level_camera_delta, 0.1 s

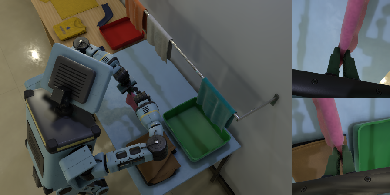R 11 1508 873, 21 97 15, 78 -26 58, 7. L -106 1512 1031, 20 97 14, -78 24 -57, 8. Base. Camera 1730, 0 84 55, 100 1 0

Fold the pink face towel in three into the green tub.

R508485477502494497499 L500485471502494497497 B500500500
